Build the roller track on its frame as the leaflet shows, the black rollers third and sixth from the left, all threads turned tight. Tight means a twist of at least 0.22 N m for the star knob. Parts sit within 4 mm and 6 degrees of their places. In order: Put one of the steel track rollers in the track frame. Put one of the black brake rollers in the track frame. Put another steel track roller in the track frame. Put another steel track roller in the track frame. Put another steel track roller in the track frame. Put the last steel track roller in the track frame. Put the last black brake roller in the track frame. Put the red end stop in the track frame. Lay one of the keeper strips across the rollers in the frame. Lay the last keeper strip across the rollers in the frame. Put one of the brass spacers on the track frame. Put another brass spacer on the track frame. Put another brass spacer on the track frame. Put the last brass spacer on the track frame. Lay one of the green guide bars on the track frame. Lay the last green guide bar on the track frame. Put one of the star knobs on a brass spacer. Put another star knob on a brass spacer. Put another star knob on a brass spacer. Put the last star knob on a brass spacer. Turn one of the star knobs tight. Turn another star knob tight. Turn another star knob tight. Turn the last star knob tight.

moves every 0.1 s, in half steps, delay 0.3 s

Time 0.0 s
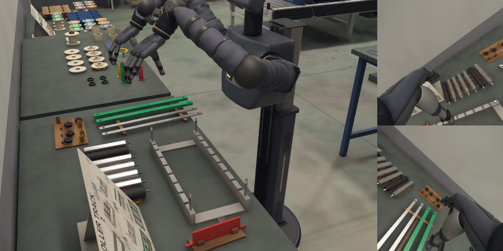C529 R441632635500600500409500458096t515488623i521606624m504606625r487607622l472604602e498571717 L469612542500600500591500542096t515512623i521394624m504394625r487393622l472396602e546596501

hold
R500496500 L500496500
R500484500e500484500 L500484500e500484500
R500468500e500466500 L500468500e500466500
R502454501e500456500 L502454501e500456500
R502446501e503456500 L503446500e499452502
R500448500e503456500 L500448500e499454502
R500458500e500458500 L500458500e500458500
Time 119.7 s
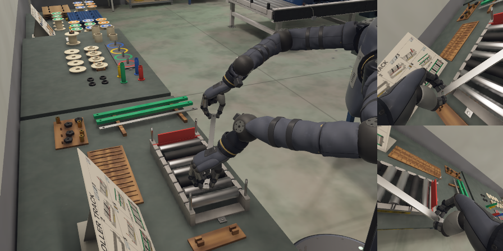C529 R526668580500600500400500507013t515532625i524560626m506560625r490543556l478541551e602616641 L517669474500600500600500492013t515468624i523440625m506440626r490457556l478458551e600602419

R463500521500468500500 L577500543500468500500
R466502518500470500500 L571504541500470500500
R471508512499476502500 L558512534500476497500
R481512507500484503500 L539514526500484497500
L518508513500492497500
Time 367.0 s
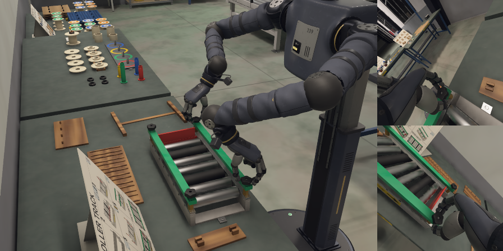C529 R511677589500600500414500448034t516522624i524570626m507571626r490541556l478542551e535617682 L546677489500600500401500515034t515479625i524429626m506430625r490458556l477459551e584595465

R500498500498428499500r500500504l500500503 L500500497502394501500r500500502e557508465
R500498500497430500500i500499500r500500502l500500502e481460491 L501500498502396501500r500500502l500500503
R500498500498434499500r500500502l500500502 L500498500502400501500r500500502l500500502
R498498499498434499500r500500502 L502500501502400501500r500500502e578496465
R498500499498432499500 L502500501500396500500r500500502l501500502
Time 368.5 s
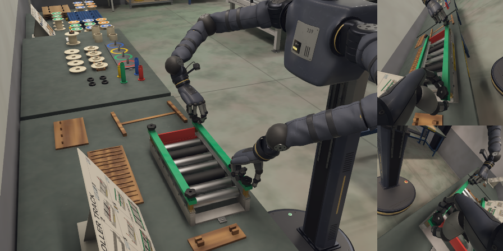C529 R510677589500600500570500428040t515519624i524574626m506574626r490540566l479539560e525607670 L546677488500600499576499435040t515481625i524426625m506426625r490459565l479461560e629591448

R500500500500464500500 L498500499500444500500e519534503
R500500500501458498500 L498500499500434500500e516548506
R500500500501452498500 L500500500500426500500e506554508
R500500500500444500500 L498498499499416502500
R500500500500438500500 L498498499499404502500
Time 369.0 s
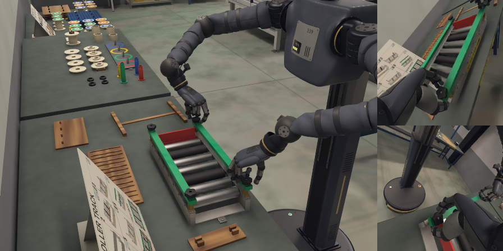C529 R511677588500600500589500454040t515519624i524574626m506574626r490540566l479539560e522607663 L547677489500600500598500478040t515481625i524426625m506426625r490459565l479461560e634595448

R498500499502436501500e487486448 L497498500499410502500
R498500499502442501500 L499500502498428499500
R500500500500462500500 L500502500498456499500
R502500501501484498500 L502502501
hold
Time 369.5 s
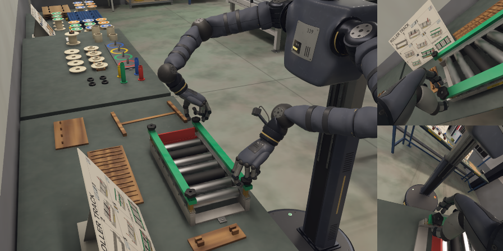C529 R511677588500600500600500506040t515519624i524574626m506574626r490540566l479539560e518606650 L547677488499600500584500554040t515481625i524426625m506426625r490459565l479461560e628609451

hold
Rt500501500i500497500m500498500 Lt500497499i500501500m500501500
R500502500499502502500t500505500i500494500m500494500 Lt500494499i500504500m500505500
Ri500494500 L500502500t500494500
R503500500500502500500i500494500m500494500 L502500501501502498500i500504500m500505500
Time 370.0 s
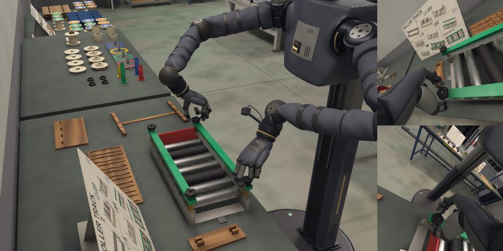C529 R511677589500600501597500524040t515519624i524574626m506574626r490540566l479539560e517605646 L547677489500600500572500569040t515481625i524426625m506426625r490459565l479461560e624612452

Rt500504500i500494500m500494500 L502500501500504500500t500502500i500504500m500505500
R500500500500504500500t500499500i500493499m500500499 L500500500500506500500i500501500m500501500
R500500500500512500500t500506499i499496499m500497499l500500499 L500500500500510500500t501489497i499503499m500504498l500500499
R500500500500520500500t501518495i498492497m500492496r500500497l500500498e501496511 L502500501500518500500t502477494i499508498m500509496r500500497l500500497
R500500500500538500500t502527492i497488496m500487495l501500497 L500500503500538500500t503469490i498513496m499513494
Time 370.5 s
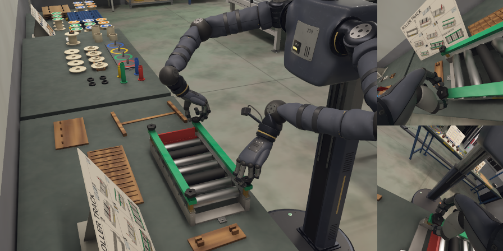C529 R511677589500600500597500523030t515523624i524567626m506568626r490540566l479539560e517605646 L547677489500600500573500568031t515476625i524430625m506431626r490459565l479461560e624612452

R498500499500558500500t503521495i498490497m500491497r500500497 L499500502500558500500t501480495i499510498m500510497r500500497l501500497
R500498500499578502500t503521495i498489497m500490497r500500497l501501497e516502567 L499498502500576500500t501482495i499509498m500509497r500500497l501499497
R500498500499592502500t503521494i498488496r500500497 L499500502501588498500
R500500500498590499500t503522493i498487496m500489496r500500497l500500498 L500500503503584500500r500500497l500500498e526460491
R499500502498576499500t503525492i498486496m499488495r500500497l500500498 L500500503502572501500t500481495r500499497l500500498
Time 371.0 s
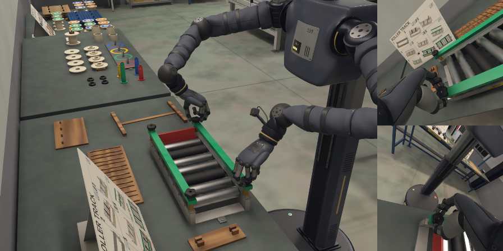C529 R511677588500600501600500494026t515525624i524566626m506567625r490540563l479539557e518606652 L547677489501600500589500545026t515473624i523431625m505432624r490459563l479461557e630608450

R499498502499566502500t504527491i498485496m499487495l500500498e524490558 L500500503502564501500t500479494i499510498m500510497l500500498
R500498500499562502500t505529490i497484495m499485494r500501497l500501498 L502500501502560501500t499476492i499511497m500512496r500499498l500499498
R500498500500562500500l500501498 L502500501500558500500t498473491i498512497m500513495r500499498l500499498
R499498502500562500500t507529490e520484541 L502500501500558500500i498513496
R497500500499562502500t508529490r500501499l500501499e515474534 L500500500500560500500l500499499
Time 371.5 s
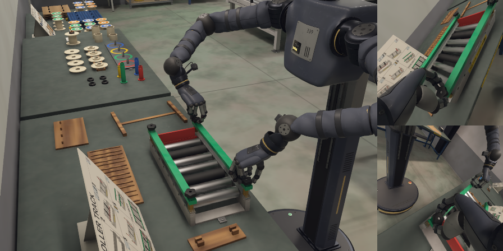C529 R511677588500600501568501427026t513525624i525565626m506567625r490540559l479540554e524605671 L547677489501600500597499475026t518473624i524432625m506432625r490459558l479460553e636599448

R497500500499564502500 L499500502500560500500t496474490r499499499
R497500503502564501500 L500500503500562500500e475522505
R497500503500564500500t511529490r499501499l500501499e514494520 L500500503500562500500t492475490
R499500502500564500500e521520524 L502500504503562500500e467526508
R502500501500568500500t514529490r500502499e530548524 L502498504501566498500t490475490
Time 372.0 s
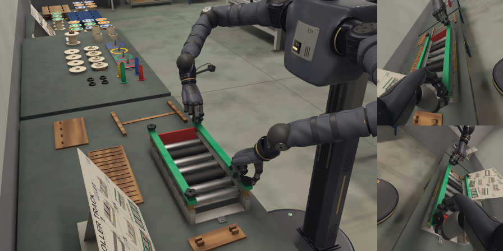C529 R511677588500600500517500401025t511525624i525565626m506567625r490541557l478541551e529601681 L547677488500600499571499430025t521472624i523431625m505433625r490458556l478459551e631598448

R500500503502576501500e534570516 L505500504500570500500
R500500503502580501500t517529490r500501500e536584505 L506498505500574500500i500515496m501509496
R503498503500576500500t518529490i496484494e528578492 L506498505498572499500
R503498503499568502500 L507498504498566499500
R499498504500550503500 L507498504498550499500t491473490i498513496
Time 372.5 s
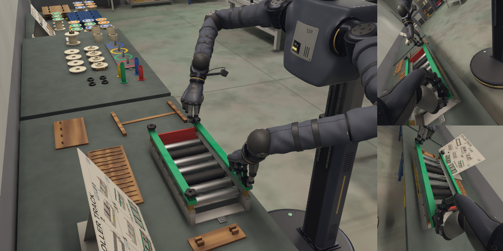C529 R510677588500600501451501413024t507526623i526565626m506565625r490543556l478542551e537613687 L546677488499600500514500401025t518473624i523430625m504435624r490457556l478458551e618604451

R499498504502526501500 Lt498475491i498514496m502508497
Rt515530489i495483494 L513500501498508499500
Lt508477493i498517495m500509497
Lt511477493
R506498500500510500500 L515498495497510497500
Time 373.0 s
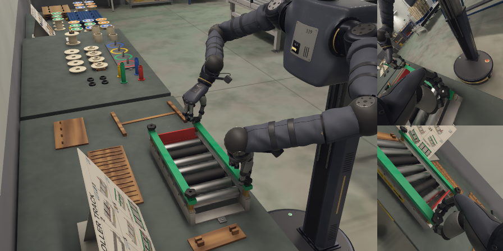C529 R510677588500600500420500441025t513525624i525565626m506566625r490543556l478542551e539621684 L545677489499600501474500404018t505468622i524432625m505438623r490457556l478458551e609606454

R508498499500526500500 L522498493497526497500t512476492
R508498499502542501500 L525500493498540499500
R511498496502550501500t514530489m500488496 L524500491498548496500t512474491i499514496m500509496
R511498494500550500500 L524500491498550496500
R511498491500546500500i498480493m500493497 L522500490497546497500
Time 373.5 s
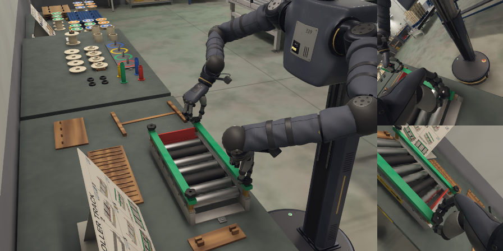C529 R510677589500600500415500447026t514525624i524566626m506565625r490543556l478542551e539623683 L545677489499600500465500406018t505469622i523433625m505439624r490457556l478458551e607606454

R512498489500534500500 L523502489497534497500e481492507
hold
hold
hold
Rt506516496i498490497m500495498 Lt503484496i499507498m501504498
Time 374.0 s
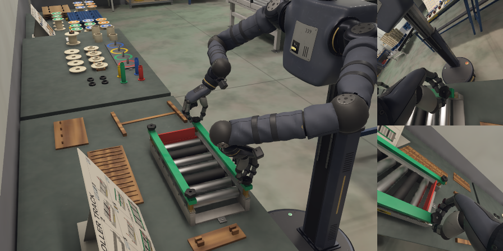C529 R510677589500600500401500485025t516525624i524566626m506563624r490543556l478542551e539631674 L545677490499600501432500427021t511473624i524432625m504441623r490457556l478458551e600606458

R509496492t500499500i500499500m500499500 L522504487498502496500t500499500i500499500m500499500
Rt500498500i500501500m500501500 Lt500501500i500498500m500498500
R509498492t501497500i500502500m500502500 Lt501501499i500496500m500497500
R509498492500500500500t501497500i500503500m500503500 Lt503500499i500495500m500498499
Rt500494500i500507500m500507500r500499502l500499501 Lt505503499i500492500m500492500r500501502l500501501
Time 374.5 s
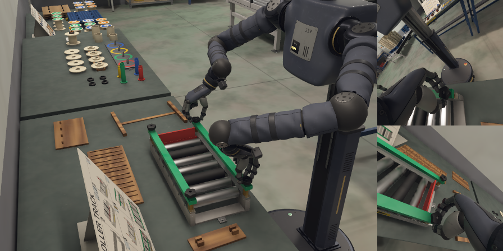C529 R510677589500600500401500486027t515524624i524568626m506565625r490543556l478542551e539631673 L546676490500600501430501428025t510477625i524433625m504439624r490457556l478458551e599606458

R504500498t500494500i499509499m500510499r500497504l501497503 L501500498t506504500i500492501m501487501r501503503l501502503
R503500500500500500500t499496500i499506499m501510499r500499505l500499504 Lt507504500i500496500m502487501r500502506l501502505
R502500501m500505500r500499503l500499503 Lt504502500m502493501r500501504l501501503
Rm500500501r500500502l501499506 L498500499t501500501i500501500m501499501l500500502
R500490500i500499500r500500502 L498490499t499499500r500500502l500500502
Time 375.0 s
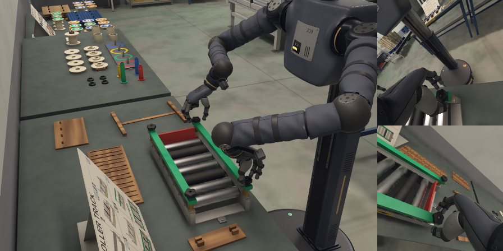C529 R511677588500600500401500486044t516517624i524577626m506576625r490541559l478540553e538631673 L548677489501600501430501428044t514484624i524423626m505427625r490459558l478460553e600606458

R500470500m500498500r500500502e489486498 L498474499t499498500m500501500
R500456500r500500502e486482498 L500462500r500500502
R500456497r500500502e486484495 L503458500r500500502l501500502
R501466498r500500502 L501468498r500500502
Rr500500502 L500486500r500500502
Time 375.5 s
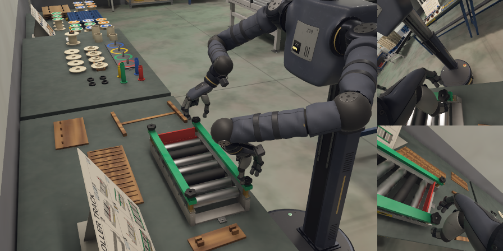C529 R511673589500600500401500487046t515516624i524577625m506577625r490541563l479539559e538630673 L548673489501600500430500428045t515484624i524423625m506423625r490460563l478461557e600605457

Ll500500501
Rr500499501 L500500500r500500501
hold
B503500500
B514500500
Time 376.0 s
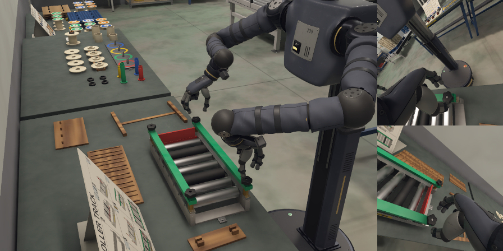C529 R511667588500600501401500487046t515516624i524577625m506577625r490541565l479539559e536628672 L548668489501600500430500428045t515483624i524423626m506423625r490460566l479461559e601602456

R498500499 B529500498
B542499492
B551499489
B557499491
B558498492
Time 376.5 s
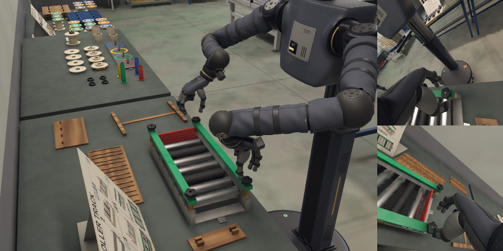C529 R505666584499600500401499485046t515516624i524577625m506577625r490540566l479539559e528628669 L543667484500600500431500427045t515483624i524423626m506423625r490460566l479461559e598602454

B554498492
B546498495
B534498498
B520498499
hold
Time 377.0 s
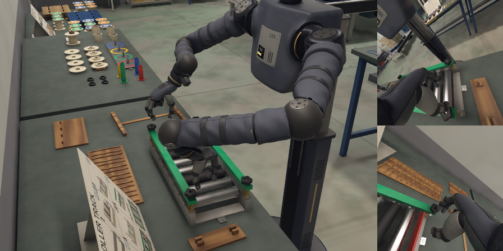C529 R475667575500600501401500487046t515516624i524577625m506577625r490540566l479539559e502628660 L512668475501600500430501428045t515483624i524423626m506423625r490460566l479461559e567602444

hold
hold
hold
hold
hold
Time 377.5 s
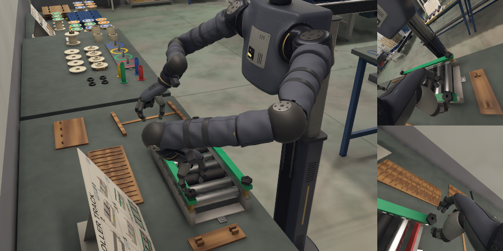C529 R469667574500600500401500488046t515516624i524577625m506577625r490540566l479539559e494628658 L505668474501600500430500429045t515483624i524423626m506423625r490460566l479461559e557602441

hold
hold
hold
hold
R498500499500476500500t500503500i500499500m500499500 L498500499500478500500t500497500i500502500m500501500 B500500500
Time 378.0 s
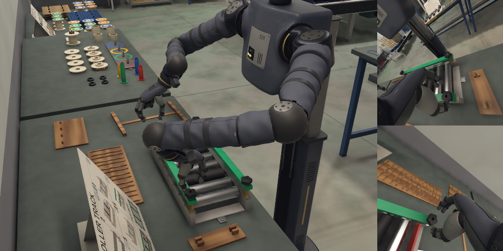C529 R469667573500600501401500487046t515516624i524577625m506577625r490540566l479539559e494628657 L505668473501600500430501429045t515483624i524423626m506423625r490460566l479461559e558602441

R498500499500452500500t501513499i500495500m500494499r500500498l500501499 L498500499500452500500t500489499i499506499m500505499r500500498l500500499
R500500503500436500500t500506500i500498500m500498500r500501500l500501500 L502498501500438500500t500495500i500503500m500502500r501500500l501500500
R503500503500428500500t501515497i499492499m500492498r500501498l500501498 L503498503500432500500t500501500i500499500r500500501
R502500501498424499500t499494500i500501500m500502500r500500501l500500501 L500498500499428502500r500500501l500500501e558492479
R500500500498424499500m500502501 L498500499500426500500i500499500
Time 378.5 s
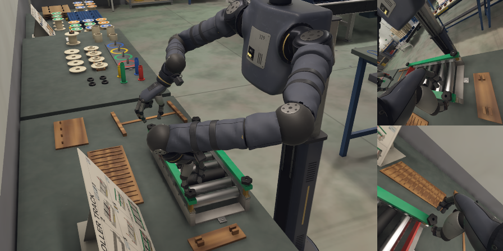C529 R469667573500600501406500465036t515523624i524574625m506574625r490540565l479539559e494625662 L505668473501600500448500414036t515477624i523427625m506426625r490460565l478461559e561602439

R497500500498424499500 L498500499500428500500
R497500500498424499500 L500500500499428502500
R499498502498426499500 L500500500500428503500
R499498502498426499500 L500498500500428503500e556480491
R499500502498426499500 L500500500500428500500
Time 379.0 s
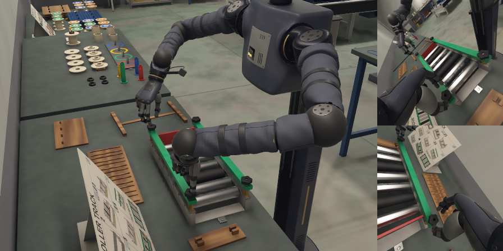C529 R469667573500600501452501412040t515519624i523574625m506574625r490540566l479539559e497614672 L505668473501600499513499401040t515481624i524425625m506426625r490460566l478461560e577601435

R498500499500424500500 L500500500500428500500
R498500499500426500500 L500500500500430500500
R498500499498430499500 L500498500500432500500
R500500500498432499500 L499500502500434500500
R500500500500434500500 L499500502500436500500
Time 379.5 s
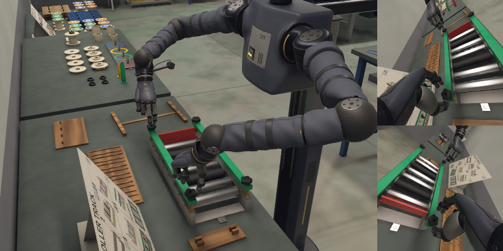C529 R469667573500600501520501402041t514519624i523574625m506575625r490540566l479539560e493610669 L505668473501600500573499431040t515481624i524425625m506426625r490460566l478461560e591597432

R498500499500432500500e470500447 L500500500499434502500
R498500499500428500500 L498500499499430502500
R500500500502426501500 L497498500500428500500
R500502500502426501500 L497498500500426500500
R498500499500426500500 L497500500499426502500
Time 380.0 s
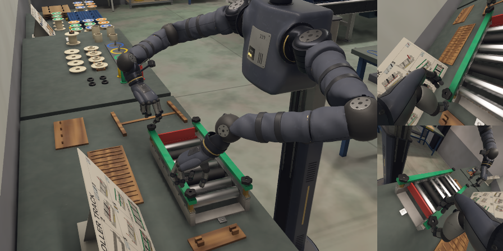C529 R468667573500600500575500433041t514519624i523574625m506575625r490540566l479539560e486613657 L505668473501600500599499486040t515481624i524426625m506426625r490460566l478461560e596596432

R498500499501426498500e477490438 L497500500497426500500
R499500502503426500500 L498500499498426499500
R498500499502426501500e478470443 L500500500498426499500
R501500498500424500500e477446448 L500500500498426499500e428530519
R500500500500426500500e477436448 L500502500498428499500
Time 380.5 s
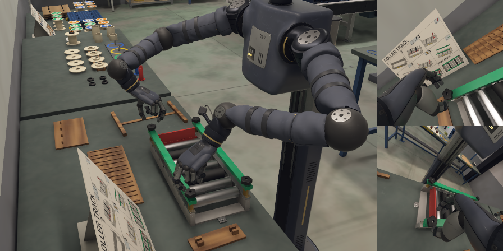C529 R468667573500600500600500497041t514519624i523574625m506575625r490540566l479539560e479612640 L504667473500600500585500552040t515481624i524426625m506426625r490460566l478461560e588603434

R499500502500426500500e483442450 L500506500498436499500
R500500500500426500500e490458460 L499512502500452497500
R500500500502426501500e493460462 L500514500500470497500
R500500500502426501500
R501502498500434500500e497474473
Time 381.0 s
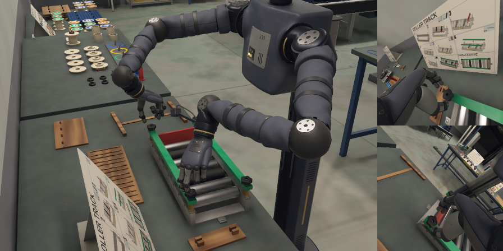C529 R468667573500600500573500568041t514519624i523574625m506575625r490540566l479539560e473597624 L504669473500600500535500594040t515481624i524426625m506426625r490460566l478461560e569613440

R501510498501450498500e499472480
R499512502500470500500e499478486
R500508500500488500500
R500502500
hold
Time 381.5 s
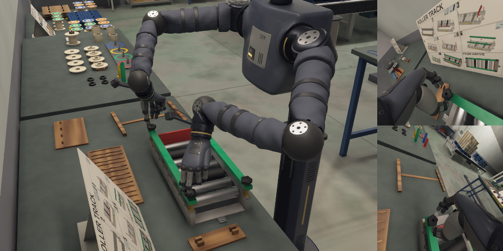C529 R468669573500600500531500595041t514519624i523574625m506575625r490540566l479539560e472591619 L504670473500600500530500596040t515481624i524426625m506426625r490460566l478461560e568614440

hold
R500512500t501501501 L500512500
R500526500 L500526500
R500532500 L500530500
R500528500 L500528500
R500516500 L499516502
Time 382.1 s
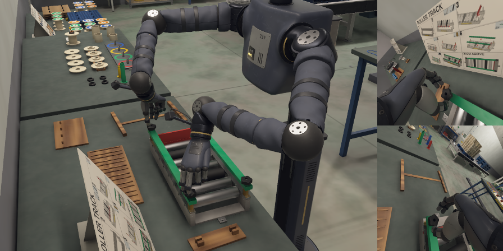C529 R468671573500600500528500596040t515519624i523574625m506575625r490540566l479539560e472592617 L504672473501600500530500595040t515481624i524426625m506426625r490460566l478461560e568615441

hold
R502500501 L502500501
hold
R500500500t500505500i500497501m500495500 Lt500496500i500504500m500504500
Rt500506500i500496501 Lt500495500i500505500m500505500
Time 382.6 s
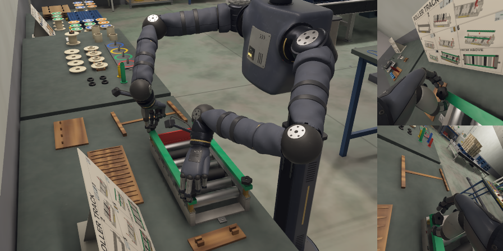C529 R468676573500600501528499596040t515520625i523574625m506575625r490540566l479539560e473594616 L504676473501600500530500595040t515481624i524426625m506426625r490460566l478461560e568617442

R501500498500502500500t500506500i500495500m500495500 L503500500500502500500i500505500m500505500
R503500500500508500500t500501500i500493500m500495500 L503500500500508500500t500496500i500505500m500505500
R502500501500516500500t500500499i500493499m500495499 L501500498500514500500t500501500i500505500m500505500
R500500503500532500500i500497500m500494500 L500500500500532500500i500500499m500505500
R500500500500554500500t500507498i500498499m500499499e501508511 L500500500500554500500t500496499i500502499m500501499l500500499
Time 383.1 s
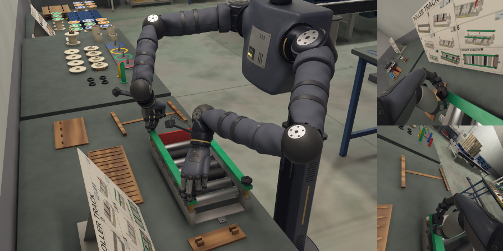C529 R468676573500600500529500596032t515523625i523571626m506570625r490540566l479539560e473594616 L504676473501600500530500595032t515477624i524430625m506430625r490460566l478461560e568617441

R501500498499578502500t501513498i499497499m500498499r500500499l500500499 L500500503502582501500t500490498i499504499m500502498r500500497l501500497
R501500498499598502500t501517497i499494499m500495498r500500497l501500497 L502500501502604501500t500489498i499506499m500503498
R502500501498604499500i499493498m500493497e503514551 L502498501500610500500t500492499r500500497e582442473
R502500501498602499500m500492497r500500497 L502498501500608500500t500491499m500504499r500500497l501500497
R502500501500588500500r500500497l500500498 L502500501503596500500t500490498i499507499m500505499e542452489
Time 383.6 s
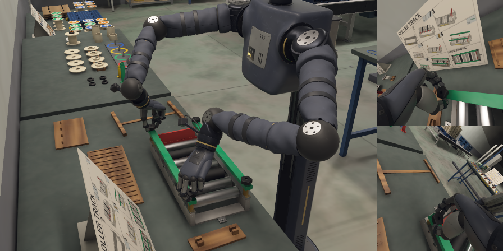C529 R468676573499600501565500576029t515524624i524567625m506568626r490540566l479539559e473597619 L504677473501600500566499575028t516476624i524431625m506433625r490460565l479461559e578612437

R502500501500574500500t502515497l500500498 L503500503504580501500r500500497
R502500501499566502500t503515497r500500497l500500498e509500556 L503500503503572500500i499508498m500506498r500500497l500500498e507466495
R502500501497560500500r500500497l500501498 L503500503503564500500l500500498e488460495
R500500503498554499500 L502500501502556501500
R500500503500550500500r500501498l500501498 L503500500500552500500t502491498r500499498l500499498
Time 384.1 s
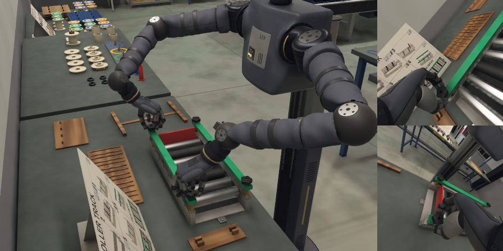C529 R468676573500600501600500499027t514524625i524566625m507567625r490540561l479540555e474600634 L504677473501600499600499492027t515474624i523431626m506433625r490460561l479461555e592599433

R502500501500550500500 L503500500501552498500
R502500501499552502500e516494546 L503500500501556498500m500505498e474494499
R502500501499558502500t503515497r499501499l500501498 L504500501501562498500m500506498r499499499l500499499
R502500501500564500500 L504498501501568498500
R503500503500566500500e522486551 L504500501501574498500r499499499
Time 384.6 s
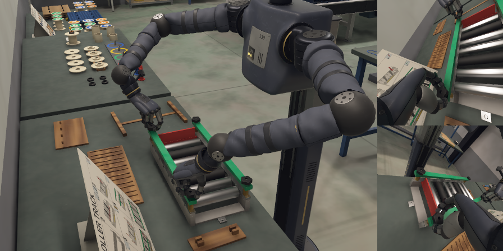C529 R468676573500600501586500450027t515525625i524566625m507568625r491541558l479541553e478600646 L504677473500600499582499442027t515474624i523431625m506433625r491459557l479460552e588593432

R503500503499572502500t504514496r500501499 L504500501501578498500r500498499l500499500
R500500503499578502500e520468541 L504498501501582498500e434510514
R502500504500574500500 L504498501500580500500m500505498
R503500503500564500500 L504500501498570499500
R503500503500554500500 L504498501500560497500t502492498i500506498
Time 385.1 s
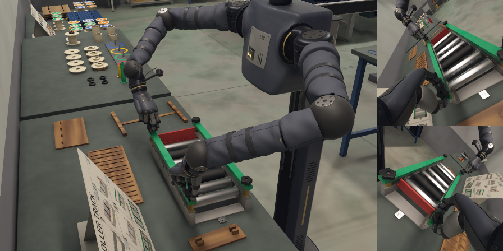C529 R468676573500600501542501409027t515525625i524567625m507568625r490542556l478542551e483597660 L503677473500600500530500405027t515474624i523431625m506433625r490458556l478459551e578596434

R504500501500550500500e511502518 L503498500500554497500t503490498i500507499
R506500500502550501500e520536526 L504498498498554499500e456500517
R507500501502556501500e527562529 L504498498500562500500
R504500501502566501500e528572522 L504500498500570500500
R503500503502572501500 L504500498498574499500
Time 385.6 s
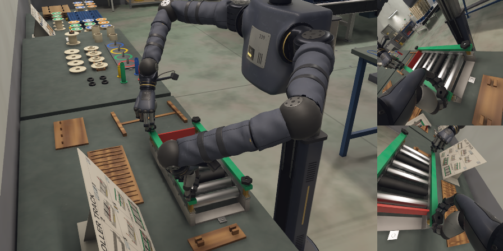C529 R468676573501600500485500401027t516525624i524567625m507568625r490542556l478542551e486590665 L503677473500600500469501405027t515475624i524432625m506433625r490457556l478458551e563598438

R504500501500584503500 L504500498498586499500t501493499i499505499m501502500e447492530
R503500500502596504500 L504500498500600500500t502491498m501503499
R503500500502604501500 L503500500500608500500t502489497i499506498e455486530
R501500498502606501500t501513497i498491498m499491497r500501500 L501500498500610500500t502492498i499504498m500502499
R503500500503592503500 L501500498500594500500i499504499
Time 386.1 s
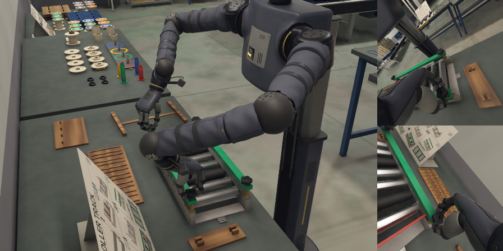C529 R468676573501600500429501430027t516526624i524568625m506568625r490542556l478542551e491606669 L504677473500600500416500446027t515476624i524432625m506433625r490457556l478458551e549597445

R503500500504570501500 L501498498498570499500e482482511
R503500500503540500500e489520458 L501498498498540499500t500491498
R503500500503516500500 L502498501500514500500t500490498m500503500
Lt500488498i500505499
Lm500504499
